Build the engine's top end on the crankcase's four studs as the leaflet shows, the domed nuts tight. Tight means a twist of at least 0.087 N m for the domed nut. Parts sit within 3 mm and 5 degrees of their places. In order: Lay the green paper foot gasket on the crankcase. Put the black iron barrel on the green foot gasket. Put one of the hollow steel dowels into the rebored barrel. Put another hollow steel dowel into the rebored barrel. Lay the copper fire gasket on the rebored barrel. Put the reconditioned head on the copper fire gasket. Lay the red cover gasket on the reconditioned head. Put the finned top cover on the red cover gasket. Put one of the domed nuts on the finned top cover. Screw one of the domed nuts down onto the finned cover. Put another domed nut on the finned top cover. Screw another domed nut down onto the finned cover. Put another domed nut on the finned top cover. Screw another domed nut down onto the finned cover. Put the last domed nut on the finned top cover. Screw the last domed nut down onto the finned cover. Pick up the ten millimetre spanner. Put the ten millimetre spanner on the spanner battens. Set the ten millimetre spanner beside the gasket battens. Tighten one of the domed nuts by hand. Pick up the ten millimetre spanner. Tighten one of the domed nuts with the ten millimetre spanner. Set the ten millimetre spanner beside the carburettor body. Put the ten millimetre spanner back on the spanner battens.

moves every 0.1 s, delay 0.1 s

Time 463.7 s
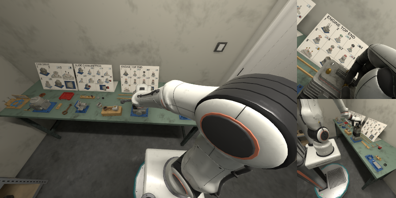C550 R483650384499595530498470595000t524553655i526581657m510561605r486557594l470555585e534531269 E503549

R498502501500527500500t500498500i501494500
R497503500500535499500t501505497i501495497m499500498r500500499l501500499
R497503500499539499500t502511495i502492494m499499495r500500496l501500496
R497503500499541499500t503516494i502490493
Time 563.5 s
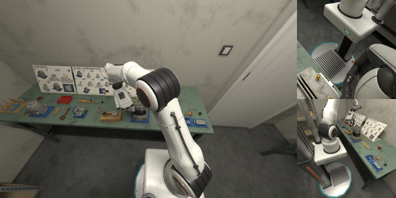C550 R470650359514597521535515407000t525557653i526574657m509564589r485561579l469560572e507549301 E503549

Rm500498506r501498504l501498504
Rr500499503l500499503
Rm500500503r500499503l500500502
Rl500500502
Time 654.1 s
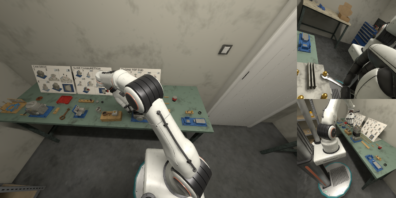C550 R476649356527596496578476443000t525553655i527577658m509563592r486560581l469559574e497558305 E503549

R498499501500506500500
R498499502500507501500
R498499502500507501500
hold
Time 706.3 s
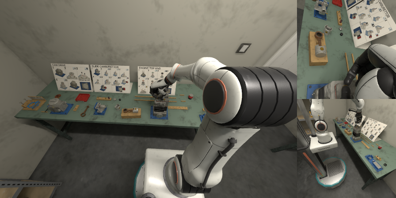C550 R517649381506600494424509564000t524554655i526578657m509562597r486557587l470557578e541532278 E503549

R502501496511524506500t502511495m500500496r500501496l500501497
R502501497509518505500m500500496r499501496l500501497
R502501497508513503500
R502502498505508501500m500501497r499502498l500501498
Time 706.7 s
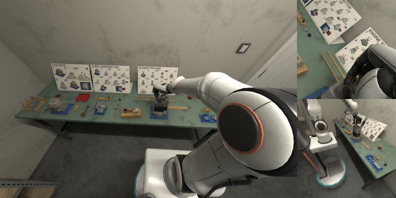C550 R517649381495599509453490588000t524554654i526578657m509562592r486558582l470558574e541530264 E503549

hold
R501501499500500500500
Rm500501499r500502499
hold
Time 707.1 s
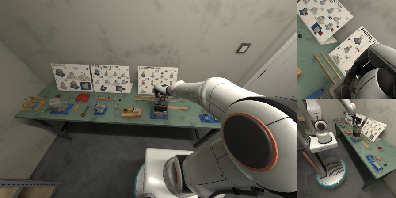C550 R518649381494599513460486590000t524554654i526579658m509563589r486560580l469559573e541530261 E503549

Rt501507498i502492496
R501498498t500502499i500498499m500499500r500499500
R502496498t500499500i500501500m500499501
R502494499500499500500t500498500
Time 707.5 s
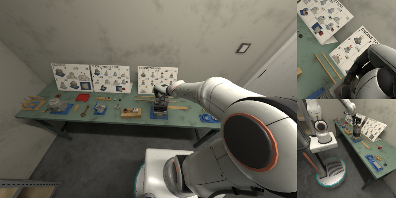C550 R518649380494599513460486590000t524554654i526579658m509564589r486561580l469559572e541530260 E503549

R501493500498495499500t500496500i500501499
R499494501495488497500t500496500i500502499
R499496502492483495500t500493500i499507499m500499504r500499502l500499502
R500498502490481494500t500496500m500499508r500496505l501496504
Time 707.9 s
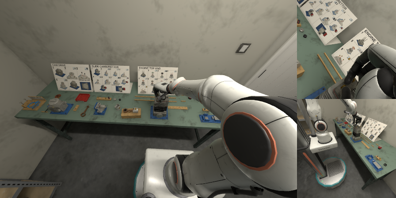C550 R518647380496599509452490587000t524551654i526581657m509563590r486560580l469559572e541530262 E503549

R499498502489475493500m500500508r500498509l501497507
R498497502489463490500i500501500m500500509r500499506l501499504
R498497501490455488500m500500507r500500504l501500503
R497498500493451490500m500499505r500500503l500500502
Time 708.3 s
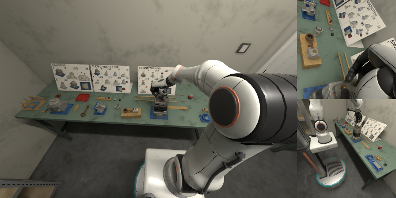C550 R518646380508600496421509561007t524547654i525587657m509562599r486557588l469556579e541532276 E503549

R498498500496451494500m500500503
R500498501498455498500m500500502r500500503l500500502
R501498502499466500500t500500501r500500503l501500502
R500499501499483500500r500500503l501500502
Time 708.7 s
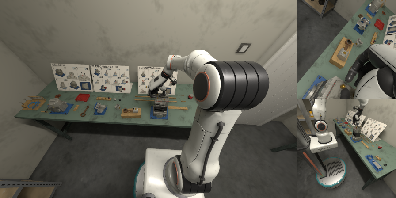C550 R518645381522598502403522495006t524547654i525587657m509561604r486557591l469556581e540536291 E503549

Rm500501501l501500503
R500499499
hold
R500501498500503501500t500501499i500499499
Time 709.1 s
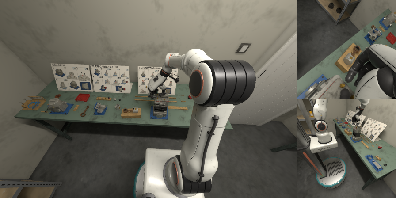C550 R518645381522598505405522480007t524547655i525587657m509562605r486557594l470556584e540538294 E503549

R499505496500510500500t501503498i501496498m500500498r500501499l500500499
R499508496500513500500t501501499i500499499m499500500r500501500l500500501
R499509496t500503499i500497499m500500499r500500499l500500499
R501507498t500505499i500496499m500500496r500500496l501500496
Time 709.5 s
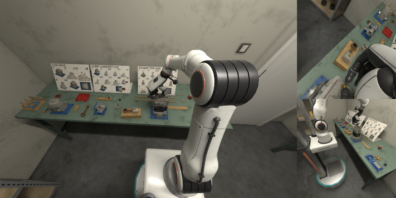C550 R517648381522598501403522491004t525549654i526585656m509562604r486557593l470556584e540537293 E503549

Rt501506498i501494498l501501496
Rt500498501i500501501m500500502r500500502l500500502
R500499499t500496502r500500503l500500503
Rt499495502m500500503
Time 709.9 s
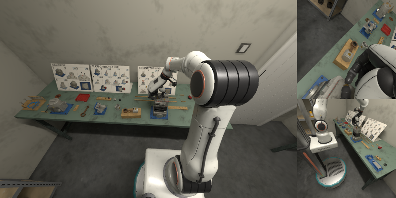C550 R517650380522598502403522492000t525552653i526581654m509562601r486557590l470556581e540537293 E503549

Rt500498501m499500502r499500501l500500501
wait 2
Rl501500500
Rt500503500i499499501
Rt500506500i500496501
R501500498500501500500
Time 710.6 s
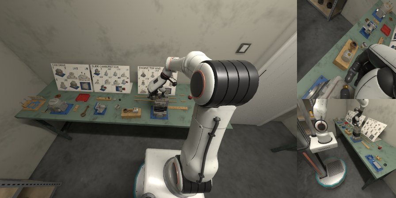C550 R517649380521598502403521492003t525548655i526585656m509561605r486557594l469556585e540537293 E503549

Rt500504500i500495500m500501500
Rt500503500i500495500
Rt500503500i500495500
R501501499500501500500t500504500i500495500
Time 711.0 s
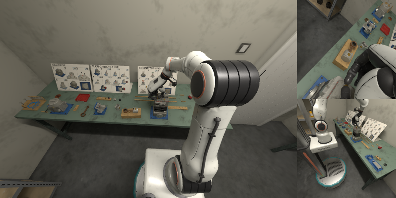C550 R517649380521598501403521493000t525553655i526580657m509562605r486557594l469556585e540537293 E503549

R501501499500510500500t500500499i500500499
R502501500500521500500t500504497i500495497m500500499r500500499l501500499
R503501499501532502500t501508495i502491495m500499495r500500496l501500496
R504500499502539504500t501512495i502488494
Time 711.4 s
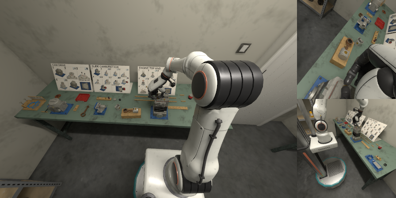C550 R517649380521598497403521508000t524553655i526578657m509562606r486557594l470556584e540536291 E503549

R504500498504539506500m500500495r500500496l501501496
R504501497506534508500m500500495r500500496l501501496
R503501497505522506500r500501496
R502501497503509502500m500500496r500501496l500501497
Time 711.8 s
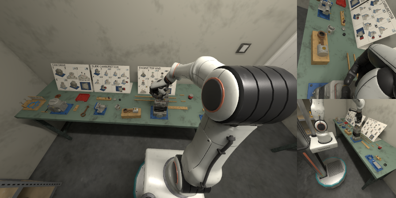C550 R517649381509599492420512559000t524554655i526578657m509562599r486557589l471556579e541533279 E503549

Rm500500496r500501496l500501497
R501501498
Rt502509496i502490495m500500497r500501497l500501498
R501499498t501504498i501496498m500500501r500501500l501500500
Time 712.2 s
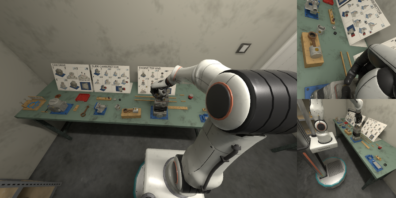C550 R517649381507600494425509566000t524554655i526578657m509562594r486558584l470558575e541532277 E503549

R501496498t500499500i500501500m500500502r500500502l500499502
R501494498500499500500t500497500i500503500m500500504r500499503l500499503
R501493499499497499500t500495500i499504500
R500494500497487496500t500495500i499504500r500500502
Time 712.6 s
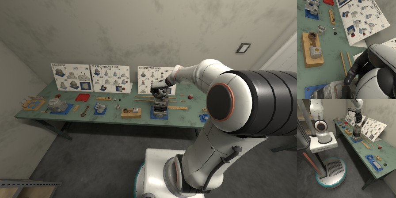C550 R518648380507600494425509565000t524554655i526579657m509562595r486558585l470557577e541532276 E503549

R498495500495474493500t500494500i499506500m500500503r500500503l500500502
R498497500496464493500t500496500m500499505l501498504
R498498499497458494500i500503499r500500503l501498504
R499499498498457497500m500500503r500500503l501498504
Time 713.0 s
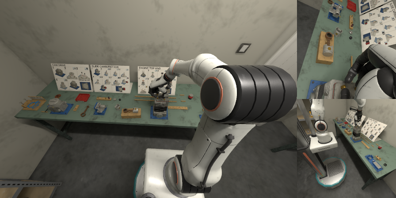C550 R518646380517598495408518535005t524547655i525586657m509562599r486557588l469557579e541534283 E503549

R499498498499457499500m500500503r500500503l500500503
R500498500499460500500m500500503r500500503
R500498502498465500500m500501503r500500503
R500499502498478500500l500500501
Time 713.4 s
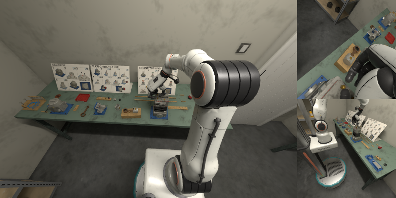C550 R517645381521598507406522474006t524546655i525587656m509561604r486557592l470555584e539537294 E503549

R501499501499492500500
R501499499
hold
Rt501502500i500499500
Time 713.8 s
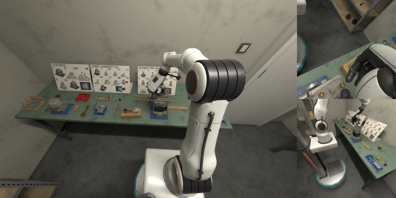C550 R517645382519598510413521456007t524546655i525587656m509562605r486557594l469555585e539539298 E503549

R500502497500496500500t501502499r500500499
R500507494500492500500t501501500r499500500
R500510495500494500500t500501499i500498499
R500510497t500503499i500496498m500500497r500500497l501501498
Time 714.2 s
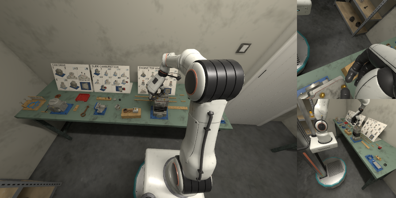C550 R517647380518598511416522450005t525548654i525586656m509562605r486557594l469555585e538540299 E503549

R500506498t501506498i501494498m500499495r500500496l501501496
Rt500499501i500501501m499500501r500500501l501500500
Ri499502501m499500503
Rt499497502i499503502r500500503
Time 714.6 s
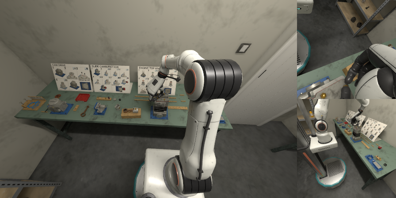C550 R517649380518598511416522450000t525551654i526583655m509561603r486557592l470556583e538540299 E503549

hold
R502501499
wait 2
Rt500504500i500498500
Rt500506500i500495500
hold
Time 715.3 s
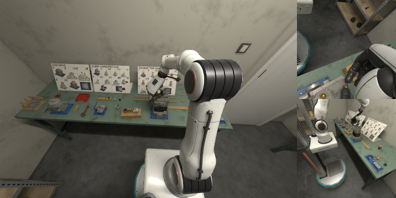C550 R517649380518598511416521450001t524550655i526584657m509561605r486557594l470555584e538540299 E503549

Rt500504499i500495500
Rt500504499i500495500
R501502499500503500500i500495500
R501502499500516499500t500499500i500499500
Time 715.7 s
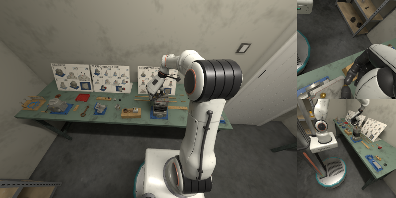C550 R516649380518598511416521450000t524553655i526578657m509562605r486557594l470555584e538540299 E503549

R502502499500531499500t501504498i501495498m500500498r500500498l500500499
R503502499500541500500t501509496i501492495m500499495r500500496l501500496
R504501500501546500500t502512495i502490494r500500496
R505501500502550503500m500500495r500500496l502501496
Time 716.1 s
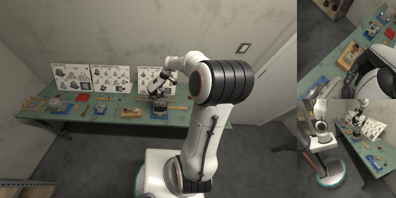C550 R517649380522598500403522495000t523553655i526577656m509562602r486557591l470555582e539538295 E503549

R505500499504551507500i502490495m500500495r500500496l501501496
R505501498508549511500r500500496
R505501497512544512500m500500496r500501496l500500497
R505502496512537511500m500500496r500501496l500501497
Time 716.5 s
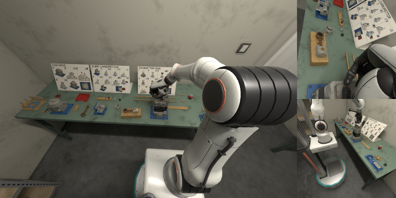C550 R517650381507600494423509563000t522553655i527577656m509561597r486557587l471556578e541533280 E503549

R504502496511527507500
R503502496510520505500m500500496r500501496l500501497
R503502496509517504500
R503502497507512503500t505511495m500501497r499501497l500501498
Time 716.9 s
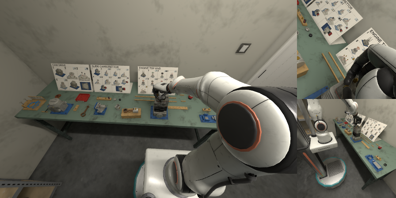C550 R517649381495599509453490588000t521553654i527577657m509562592r486558582l470557574e541530265 E503549

hold
Rm500502498r499502499l500502499
hold
hold
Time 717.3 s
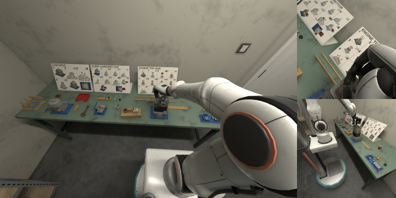C550 R517649381494599513459485590000t522553654i527578657m509563590r486559580l469559572e541530261 E503549

R503500499t503505498i501495498
R503497499t500499500i500499500m500499501r500499500l500499500
R503494499i500501500
R503493499499499499500t499498500i500502500
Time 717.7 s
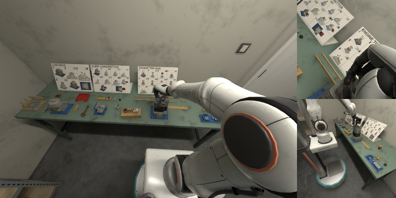C550 R517649380494599513459485590000t522553654i527579658m509563590r486559580l469559572e541530261 E503549

R501494500497494498500t500497500i500502499
R499496501494486496500t500496500i500503499
R499497502491481495500t501495500i499507499m500499506r500498504l501499502
R500498502490480494500t502497500m500499508r500499509l501497508
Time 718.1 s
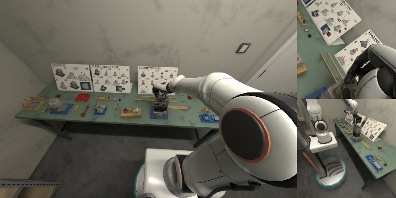C550 R517647380497600507446493584001t522550654i527582657m509563590r486559580l468559572e541530263 E503549

R500498502489473492500t502498500i499504500m500500509r500499508l501498506
R498498501488461488500m500500509
R497498501491452488500m500500507r500500503l501498504
R497498499495449491500m500500503r500500503l501498504
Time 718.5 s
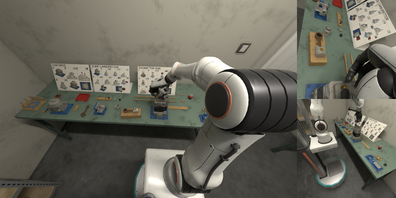C550 R517646380514599494414515549006t524547654i526587656m509562602r486557589l469556579e541532277 E503549

R499498499497450495500m500500502r500500503
R500497501498454499500r500500503l501501502
R501498503498464500500
R500499502498482500500r500500502l500501502
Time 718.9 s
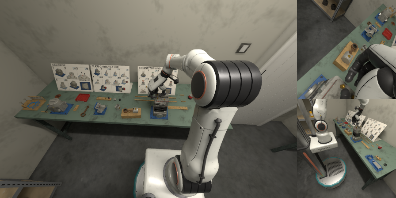C550 R518645381521598506404522480006t524547654i526587656m509562605r486557593l470555583e540537292 E503549

hold
Rm500500501
hold
R500501498500505500500
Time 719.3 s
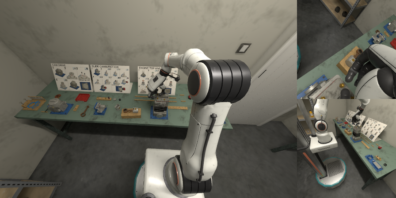C550 R517645382521598506407522471006t524547654i526587656m509561605r486557594l470555585e539538296 E503549

R500505496500514500500t501503499i500497499m500500498r500500498l501500498
R500508495501517500500t501501500i500499500m500501500r500500499l501500500
R500509496501510501500t501503499i500497499m500500498r500500498l500500498
R500507498t500500501i500499501m500500501r500500501l500500501
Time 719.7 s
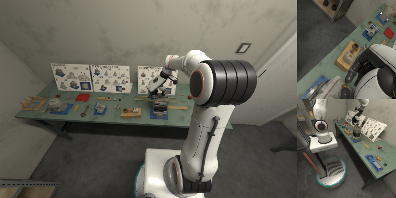C550 R517648380522598502403522489004t525548654i526585656m509562604r486557593l470555584e539537294 E503549

R500504499t500501500i500498500
Rt500503499i500496499m500500497r500501497l501501498
Rt499500500i499501500m499501501r500500501l501500500
Ri499502501r500500501
Rt500498501
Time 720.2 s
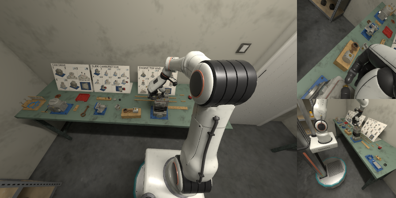C550 R517650380521598502403521489000t525550653i526582655m509561603r486557592l470556583e540537294 E503549

hold
hold
Rt500504500i500497500
Rt500506500i500495500
hold
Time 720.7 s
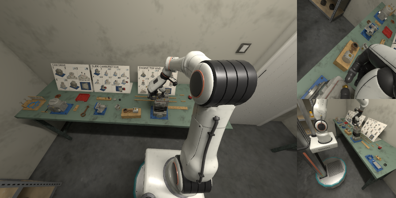C550 R517649381521598502403521489003t525549654i526584656m509562605r486557594l470555584e540537294 E503549

R501501499500501500500t500504500i500496500
Rt500503500i500496500
R501501499500502499500t500503500i500496500
R501501498500513499500t500499500i500495500
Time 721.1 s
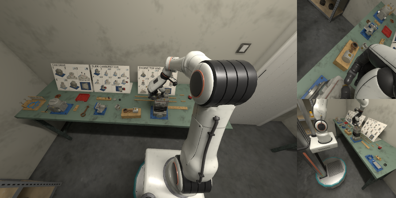C550 R517649381521598502403521490000t524553655i526579656m509562605r486557594l470555584e540537294 E503549

R502501498500526500500t500502499i500498499r500500499
R503501498501537503500t501507497i501494497m500499496r500501496l500501497
R505501499503542506500t502512495i502491495r500500496l501501496
R505501498505542508500i502490495m500499495r500500496
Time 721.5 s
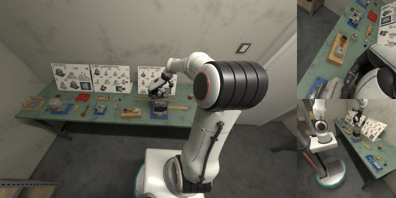C550 R517649381520598494405520524000t524552655i526577657m509562605r486557593l470556584e540535289 E503549

R504501497507535508500m500500495r500500496l501501496
R503501497505521505500t502511495r500500496
R502501497503508501500m500500496r500500496l500501497
Rm500500496r499501496l500501497
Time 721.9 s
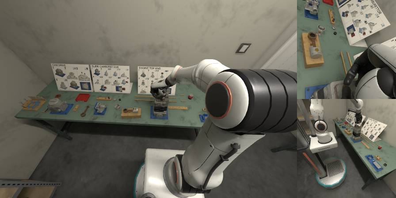C550 R517649381505600494426508567000t523554655i527577656m509562598r486557587l470557579e541532277 E503549

hold
Rt503508496i501493496r500500498l500500498
R502498498t501503499i500497499m500500501r500499501l500500501
R502495498t500499500i500501500m500500502r501499502l500499502
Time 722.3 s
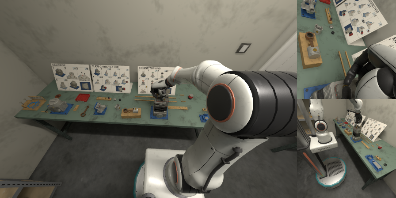C550 R517649381506600495427508568000t523554655i527577656m509562595r486558584l470558576e541532275 E503549

R502494499500499500500t500498500r500500502
R501493499499495499500t500497500i500501499
R499494500497483496500t500497500i500501499
R498495500495471493500t500494500i499506499m500500502r500500501l501500501
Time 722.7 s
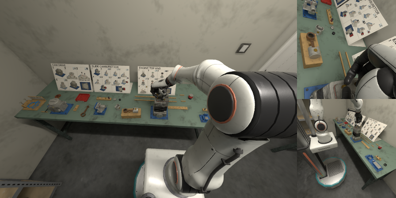C550 R518647380507600495425509566000t523553655i526580657m509562597r486557586l469557577e541532275 E503549

R498497500495462492500t501495500i499507500m500500503r500500503l501499503
R498498499497458494500m500500503l501499505
R498499498498456497500m500500503r500500503l500499505
R499498498498456499500t501500500m500500503r500500503l500500503
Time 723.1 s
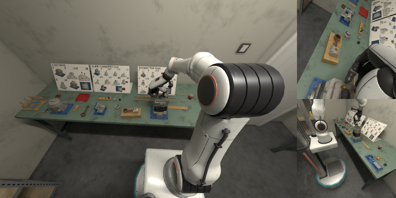C550 R517646380520598497404520519006t523547655i525586656m509562599r486557588l470556580e540535286 E503549

R500498500499459500500t501500500m500500503r500500503l500500502
R500498502499466500500m500500503r499500503
R501498502498479500500m500500503r499500503
Rm500500503
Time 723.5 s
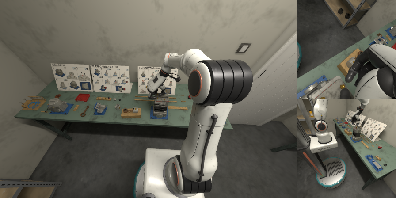C550 R517645381519598510410522461006t524547655i525587657m509562603r486557592l470556584e539539296 E503549

hold
Rl501499501
R500497499t500498500i499502500
R500488500
